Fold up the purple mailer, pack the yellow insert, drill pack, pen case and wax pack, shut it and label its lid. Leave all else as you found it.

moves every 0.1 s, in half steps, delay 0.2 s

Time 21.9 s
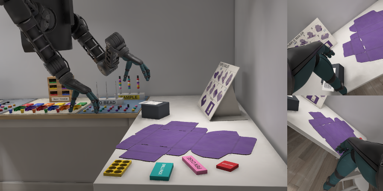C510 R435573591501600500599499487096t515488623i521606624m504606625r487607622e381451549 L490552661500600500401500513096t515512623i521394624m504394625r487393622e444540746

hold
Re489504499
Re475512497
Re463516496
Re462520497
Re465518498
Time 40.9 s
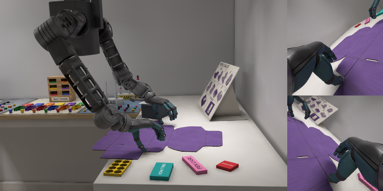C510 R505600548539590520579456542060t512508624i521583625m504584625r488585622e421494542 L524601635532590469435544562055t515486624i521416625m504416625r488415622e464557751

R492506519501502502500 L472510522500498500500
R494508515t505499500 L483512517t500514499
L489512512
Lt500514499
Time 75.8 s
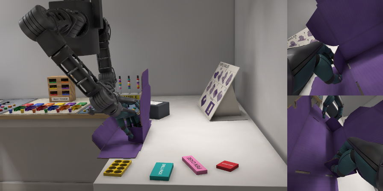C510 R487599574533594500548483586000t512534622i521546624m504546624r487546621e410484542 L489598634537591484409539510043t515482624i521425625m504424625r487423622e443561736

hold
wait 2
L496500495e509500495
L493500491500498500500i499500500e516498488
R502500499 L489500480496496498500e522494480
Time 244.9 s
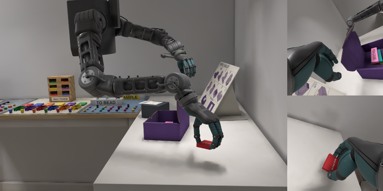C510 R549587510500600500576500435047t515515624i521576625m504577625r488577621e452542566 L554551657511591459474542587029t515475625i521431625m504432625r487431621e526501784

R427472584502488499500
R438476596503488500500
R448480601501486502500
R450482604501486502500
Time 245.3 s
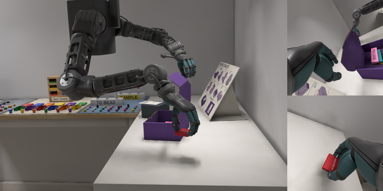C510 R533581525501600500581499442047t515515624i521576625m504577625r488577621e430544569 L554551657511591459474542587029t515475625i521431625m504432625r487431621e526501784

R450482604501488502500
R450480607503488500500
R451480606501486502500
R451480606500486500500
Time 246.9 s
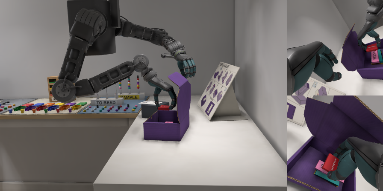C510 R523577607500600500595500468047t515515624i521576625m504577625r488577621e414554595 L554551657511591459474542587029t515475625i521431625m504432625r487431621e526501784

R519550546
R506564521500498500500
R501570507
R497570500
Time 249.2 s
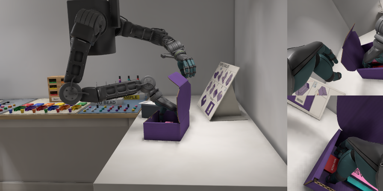C510 R530603623501600500596499472070t515503624i521591626m504587625r488588621e418557602 L554551657511591459474542587029t515475625i521431625m504432625r487431621e526501784

hold
R500500500
R500490500i500499501
R500474500m500501501
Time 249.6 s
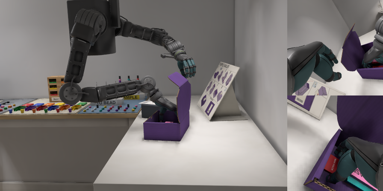C510 R530603623501600500596499472070t515505624i521590625m504590625r488589621e418557603 L554551657511591459474542587029t515475625i521431625m504432625r487431621e526501784

R502452499i500499500m500498500
R502432499m500497500
R502422499m500497500
R500420500
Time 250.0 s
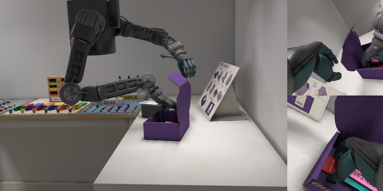C510 R530598623500600500596500472070t515505624i521589626m504591625r488589621e419557602 L554551657511591459474542587029t515475625i521431625m504432625r487431621e526501784

R500432500
R501450502
R500472500
hold
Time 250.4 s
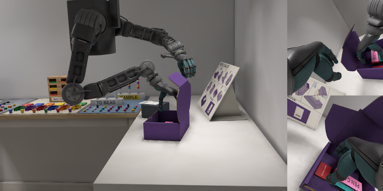C510 R530584623501600500596499472068t515505624i521588625m504589625r488589621e422558602 L554551657511591459474542587029t515475625i521431625m504432625r487431621e526501784

R500498500
hold
hold
R500500500
B499500499
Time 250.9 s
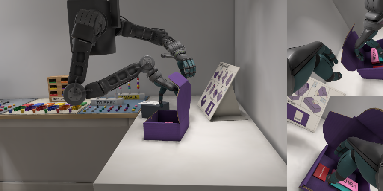C510 R530579623500600500596500472068t515505624i521588625m504588625r488589621e423559603 L554551657511591459474542587029t515475625i521431625m504432625r487431621e526501784

B490500494
B475500485
B460499476
B452499472
B454498473
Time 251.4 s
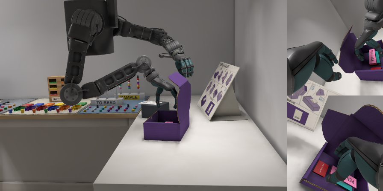C510 R523579622501600500595500469068t515505624i521588625m504588625r488589621e418559603 L548550655511591459476542587029t515475625i521431625m504432625r487431621e524500784

B465498480
B483498490
hold
hold
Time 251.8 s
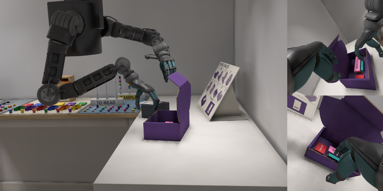C510 R501579618500600500593500463068t515505624i521588625m504588625r488589621e395559607 L528551649507591458482542589029t515475625i521431625m504432625r487431621e514501779

hold
hold
hold
hold
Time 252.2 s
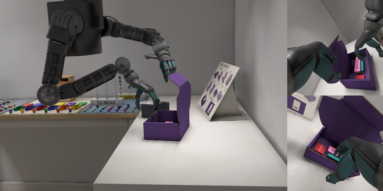C510 R502579618500600500593500463068t515505624i521588625m504588625r488589621e394559607 L529551649508591458482542589029t515475625i521431625m504432625r487431621e513501779

R503492488502500499500t500494500i500506500m500506500r500506500 L504500499500496503500t500502500i500498500m500498500r500498501
R505482468505500496500t500492500i500508500m500508500r500509500 L512502498498490507500
R511466440509500493500t500493500r500507500 L520504497494480512500r500498500
R513454420512500490500 L527504496490474516500
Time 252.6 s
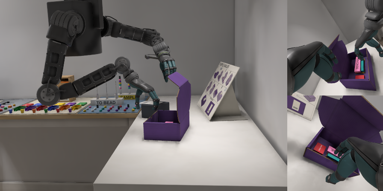C510 R502579617501600501593500463071t515504624i521590625m504590625r488590621e394559607 L529551649507591458481542589029t515475625i521431625m504431625r487431621e513501779

R516444405514500489500 L532506498489468519500
R517440399516500488500 L536506497488466520500
R518440398516500488500 L536506497489466522500
R518440398516502488500 L535506495489466522500
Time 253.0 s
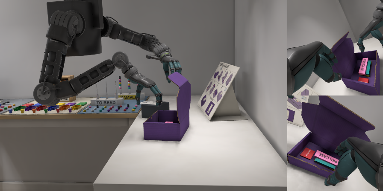C510 R505569601508599510593496463084t515497624i521596625m504596625r488597621e394557600 L535552649505589454459544580032t515477625i521429625m504430625r487429621e510509779

R518440398516502488500 L535506495488466520500
R520442400516500488500 L535506495488466520500
R525454403519500485500 L535506495489466522500
R537468409520500484500 L535506495491466520500
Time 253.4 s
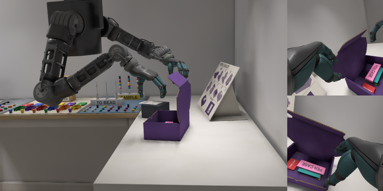C510 R509557581516597521592492462084t515497624i521596625m504596625r488597621e398555592 L542553648503585448436542564032t515477625i521429625m504430625r487429621e505520777

R550490419525502480500 L533506497489468519500
R562506427525502477500 L533506497489468519500
R567520436527502476500 L534506498489466522500
R565522443527500479500 L533506497489466522500
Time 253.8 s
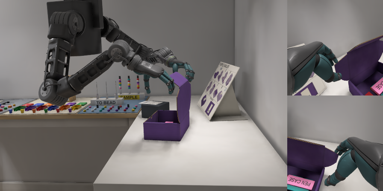C510 R517551564528589535591487461084t515497624i521596625m504596625r488597621e406553585 L549554647504582442418535545032t515477625i521429625m504430625r487429621e502529773

R550518457522500483500 L532506495489468519500
R535512470514502489500 L530506496491470517500e493520469
R517508486505502493500 L523506497493476513500
L516502500495484509500
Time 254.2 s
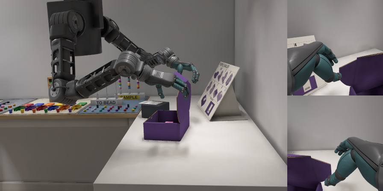C510 R529554554539578549589482458084t515497624i521596625m504596625r488597621e416553584 L555555646506578438406525522032t515477625i521429625m504430625r487429621e499535767

R500500500 L507502499497492505500
R498500501500500500500
R500500500
hold
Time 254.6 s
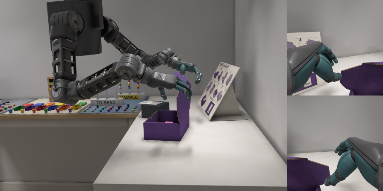C510 R531555553541577550589481458084t515497624i521596625m504596625r488597621e418553585 L558556646507576436403519512032t515477625i521429625m504430625r487429621e498537764

hold
R502504506t500512500i500488500m500488500r500488500 L498504494t500496500i500502500m500501500r500503500
R504510512 L497510487t501489498i500506499m500503499
R509520524t500511500i500489500m500488500r500488500 L494520477t500495499i500502500m500502500
R511526530t500510500i500488500m500488500r500488500 L492526471502502499500t501490497i500506499m500504499
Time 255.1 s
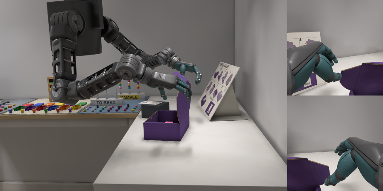C510 R531555553541576550589481458078t515500625i521593626m504593625r488594622e418553585 L558556645507576436403519512031t515476625i521430625m504430625r487429621e498538763

R510528535t500510500i500488500m500488500r500488500 L491528466t499505501i500499500m500501500
R509526534t500510500i500488500m500488500r500488500 L491526469
R506522526t500509500i500495500m500495500r500495500 L493520475i500497501m500499501
R504516517t500505500i500498500m500498500r500495500 L493514482
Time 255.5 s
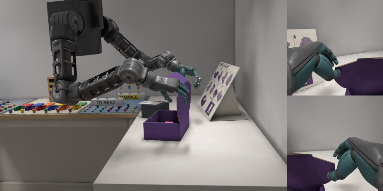C510 R533559558541576550589481458050t515513625i521578626m504578626r488579622e418555588 L557560641507577436403520513018t516467623i521435625m504433625r487432621e497540758

Rt500503499i500496499m500497499
R502502503t500504500i500497500m500497500
Rt500504499m500499499
Rt500502500m500499500
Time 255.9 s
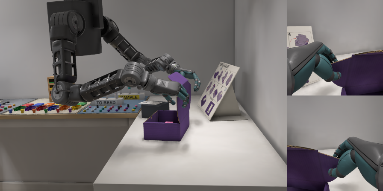C510 R534563562541576550589481458032t515523624i521569625m504570625r488569622e417556591 L556563636507577436403520513027t514474624i521432626m504432626r487432621e496542755

Rt500504499i500497499m500498500
Rt500503501i500495500m500496501r500495500 Lt501494500i500506500m500506500r500504500
Rm500496500
Rt500503500i500496500m500495500r500495500 Li500506500m500506500r500505500
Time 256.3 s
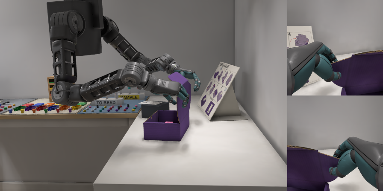C510 R534563563541576550589481458024t515527624i521566625m504567625r488568622e417556591 L556563636507577436403520513026t514474624i521432626m504433626r487432621e496542755

Rt500505500i500495500m500495500r500495500 L500502500t500496500i500506500m500506500r500505500
Rt500505500i500495500m500495500r500495500 Lt500496500i500506500m500506500r500505500
Rt500504500i500495500m500495500r500495500 Lt500496500i500507500m500506500r500505500
Rt500505500i500495500m500495500r500495500 Lt500496500i500507500m500506500r500505500
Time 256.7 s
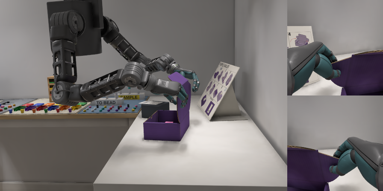C510 R534563563541576550589481458013t515532625i521560625m504561625r488561622e417556591 L556564636507577436403520513011t515467624i521441626m504441626r487438621e496542755

Rt500505500i500495500m500495500r500495500 Lt500495500i500506499m500506499r500505500
Rt500506500i500494500m500495500r500495500 Lt500495500r500505500
Rt500502499i500499499m500500499r500494500 Lt500497499i500504499m500502499r500509500
Rt500508497i500497498m500499499r500498499 Lt501490496i499507497m501503498
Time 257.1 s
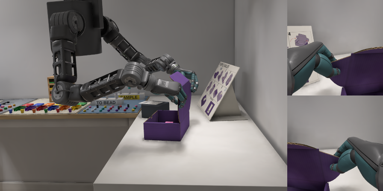C510 R534563563541576550589481458003t515536625i521554626m504554626r488555622e417556591 L556564636507577436403520513001t515464625i521448626m504448626r487445622e496542755

Rt501514494i500494497m500498498r500497499 Lt501484494i499511496m501504498r501503499
Rt502518493i499492497m500496498r501497499 Lt502481493m501504498r501503499
Rt501516494r501497499 Li499510496
Ri499491496r501496498 Lt501482493r500502499
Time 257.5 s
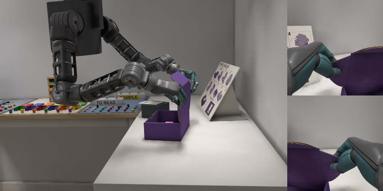C510 R534563563540576550589481458000t516539624i521553625m504553624r487553622e417556591 L556564636507577436403520513000t516463624i522449626m504449625r487450622e496542755

Lr500503498
Rr500497499
Rr500498499
hold
hold
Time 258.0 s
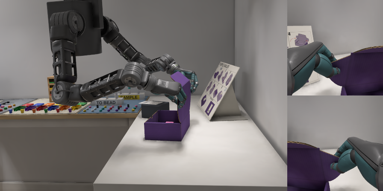C510 R534563563541576550589481458000t515539624i520552625m504553624r487552622e417556591 L556564636507577436403520513000t516462624i522449626m505449625r487450622e496542755

hold
hold
L503498500
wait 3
R500500500500504500500 L498500501500494500500
R497500502500510500500 L496500501500488500500
R491500505499520498500 L490500500499478498500
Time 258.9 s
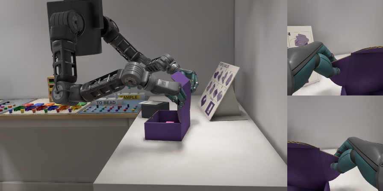C510 R534563563541576550589481458000t515539624i520552625m504553624r487552622e417556591 L556564636507577436403520513000t516462624i522449626m505449625r487450622e496541755

R488500507498530497500 L486498501500470497500e473526473
R488500510498536497500 L482500499500464497500i498511496m500503499r501504498e468528464
R486500511498538497500i500492497r501496498e479518563 L483498498499462496500
R487500513498538497500e474514557 L483498498499462496500
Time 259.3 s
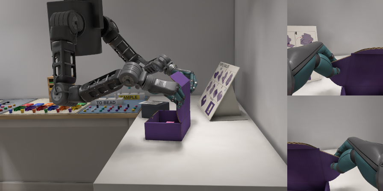C510 R533563563547576544583479447000t515539624i520552625m504553624r487553622e414558596 L555564636516576437402520500000t516462624i522449626m505449625r487449622e492545751

R487500513499538498500e476510553 L482498497499460496500
R488500514500538497500e484508554 L482500494500460497500
R491500515502538499500e492508557 L484500493499460498500
R493500516507538502500e504506556 L484498493497462505500
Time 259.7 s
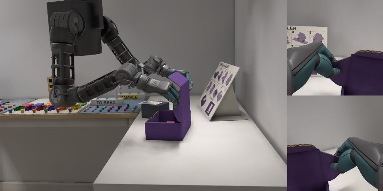C510 R530563564558576529566477428000t515539624i521552625m504553624r487554622e410561608 L552563636533576443406522475000t515463624i522450626m505449625r487449622e486550743

R492498519511536507500e513504551 L483498491495464509500
R492498519515534509500e517502543 L483498488493466513500
R495500519516534507500t502514495i499493497m500495498e520502535 L482500487491466515500e491494443
R495500519517534509500e523502525 L482500487490466516500e504486448
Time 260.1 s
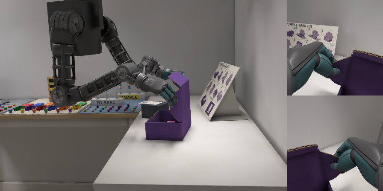C510 R528563566563576516545481413000t515539624i521552625m504553624r487554622e410562618 L549563636544576452415519451000t515463624i522450626m505449625r487449622e480552731

R496500521520532509500e524500517 L484498487488468517500t503481493i498509496m500502499r502505498e512482454
R496500521523530507500e522500508 L486498486485470517500e513480462
R496502521525528503500e517500502 L485500484480472516500e511484468
R496504521528526500500e513500497 L485504484477476516500e508488478
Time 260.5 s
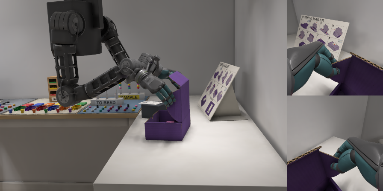C510 R527563569562578511525493403000t515539624i520552625m504552624r488552621e413563624 L546563634547577457427507432000t515463624i522450625m504449625r487450622e480550722

R496504521532522498500e511500494 L485504484474478516500t503482493i499508497r500503498e507490487
R496504521533522497500e509500493 L486502486471478515500e508492491
R498506522533520497500e508500491 L485502484470478514500e505494493
R496508521532520498500e502500490 L483504485472480512500e505496496
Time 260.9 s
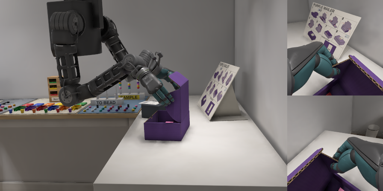C510 R526563573564575513506512401000t515539624i520553625m504552624r488550621e416562624 L543564632547576454441488420000t515464625i521451625m504450625r488451621e481548717

R492510522529518495500i500492497r500499500e493500491 L480508485472482510500e504496502
R485514522522514490500e466500489 L474512487476488502500e506502513
R478522523513508484500e439498488 L468518492481494492500e506504523
R470530524504500479500e412494486 L461526496486500483500e508506532
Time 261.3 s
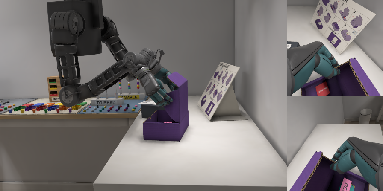C510 R525563576569570517492531405001t515538624i521553625m503554625r488552621e416563622 L541564630549570448455469416000t515464624i521450626m504448625r487449621e483547716

R468540523496496475500e393488485 L459534500490504478500e506508536
R465546523492494473500t504516495m501492496r500495498e388480485 L458542503492506473500e489518534
R465552520492494473500e396474486 L460548504495508471500e467528529
R468554518490494475500e410472487 L464550503496508473500e453532525
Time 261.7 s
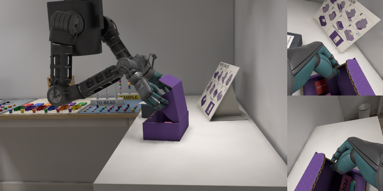C510 R520567578579560513492531405001t514538624i522553625m503555625r488553622e400561620 L535567631560559446455468416001t514464624i521449626m504447626r487448622e484548722

R474552516490492478500e430474489 L471548503498508476500t505481494m500505498e453530522
R483540511492492481500e454482493 L480540501499508483500e464522516
R490530510496494488500e472488494 L489528499500508487500e473514511
R496520508 L495518497
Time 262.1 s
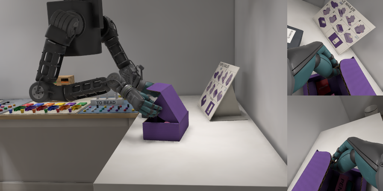C510 R513574580588546509499522402000t516539624i522554625m504555625r487551621e382556619 L529574632570545444448477418000t515463624i522449626m504447626r487449621e477553726

Rt501513495i498489496
hold
hold
Rt501507498i500494498m500496498r500499500
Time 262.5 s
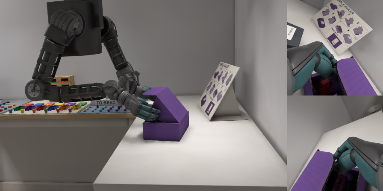C510 R512577580591540509501518402000t516539624i521555626m504555625r487551621e379555619 L527577633572539443445481418000t516463624i522448626m504447626r487450621e473555728

Rt500500501i501500500m500500501r500501500
Rt500498500i501502500m500502500r500503500 Li498511495m500506497r501503499
R504506505501496502500t500497500i500504500m500505500r500505500
Rt500490499i500511499m500511499r500510500
Rt500477500i500524499m500522500r500521500
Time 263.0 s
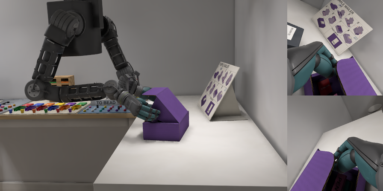C510 R512577581591541510502519402005t516537624i522557626m504556625r487552621e379555619 L528577633572540443445481418000t516463624i521448626m504447626r488450621e473555728

Rt500475500i499527498m500526500r500525501
Ri499522498m500520500r500520501
Ri499507500m500508500r501516500 Li500508497
Ri500499501r501507499
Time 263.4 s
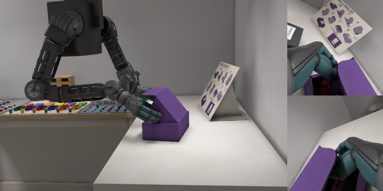C510 R512577581591541511503519402054t516514624i521584625m504582625r487577622e379555618 L528577633571540442445481419000t516464624i520450625m504448626r488450621e473555727

Ri500496501m500499500
Rr500499500
hold
hold
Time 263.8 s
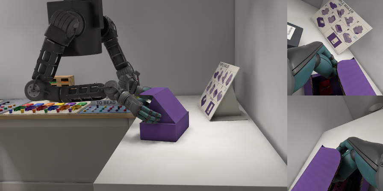C510 R512578581591541511503519402061t516509624i521585625m504586625r488586622e379555618 L528577632571540442445481419000t516464625i522451625m504448626r488450621e473555728

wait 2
R497500500
R496500501e494496489
R486500501e484490480
R473500501e471484480
R458500493e460478486
R450496476e454472491
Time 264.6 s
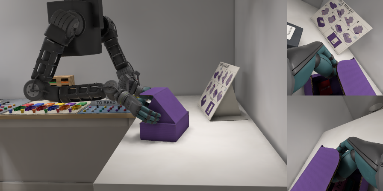C510 R511577581591541511503519402061t516509624i521585625m504586625r488586622e377554616 L528577632571540442444481419000t516464625i522451625m504448626r488450621e473555728

R450492453e455470479
R456486433498498501500e461466454
R469478430495492504500
R482470443489486509500t499500500 Lt502481493i499506498r500503498
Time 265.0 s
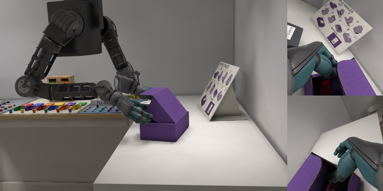C510 R504577578591541511503519402061t516509624i521585625m504586625r488585622e369549613 L528577632571540442444481419000t516464625i522451625m504448626r488450621e473555728

R494464464484480512500
R505460483481476515500
R509458493480474516500
R512458496478472517500e506434398
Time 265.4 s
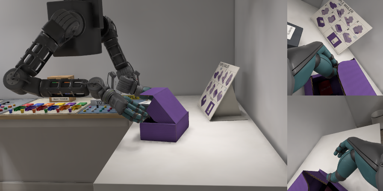C510 R498572566587547516511513401062t515509624i521585625m504586625r488585622e364540597 L527577632571540442444481419000t516464625i522450625m504448626r487449621e473555728

R509458495478472517500e510426400
R509458495477472516500e515420406
R510458497478472517500e519418415
R512458498478472517500e522422428
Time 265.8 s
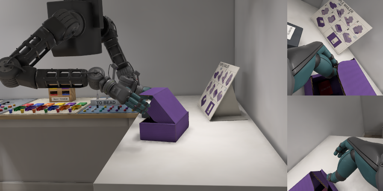C510 R499565565578558523526503403062t515509624i521585625m504586625r488585622e365527577 L527577632571540442444481419000t516464624i522450625m504448626r487449621e473555728

R513458500480472516500e523436446
R512462506480472516500e522452460
R515468519480472516500e527466466
R519478536477472516500e535476467 Lt501481493
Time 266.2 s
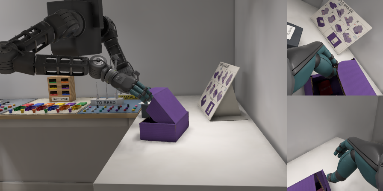C510 R501556565564571527547492412062t515509624i521585625m504586625r488585622e369512562 L527577632571540442444481419000t516464624i522450626m504448626r487449621e473555728

R521488552477472516500e545486467
R523492564478472517500e560478460
R523496571480472516500e578454450
R526496574480472516500
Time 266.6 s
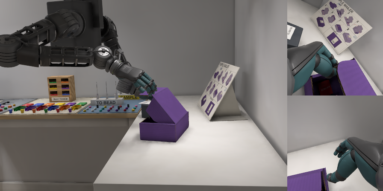C510 R504552570552581527562486423062t515509624i521585625m504586625r488585622e376507555 L527577632571540442444481419000t516464624i522450626m504448626r487449621e473555728

R522498567481474515500
R517498547484482512500
R512498531489488509500e601370476
R510498525491488507500e600370494
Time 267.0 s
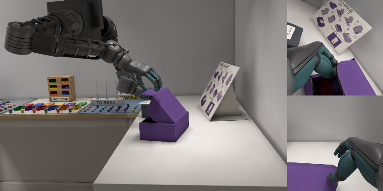C510 R508551585536591523579484440062t515509624i521585625m504586625r488585622e394493544 L527577632571540442444481419000t516464624i522450626m504448626r487449621e473555728

R509498531491488507500e591396504
R515498544488484510500e603410517
R522500562483478514500
R525502570481474515500
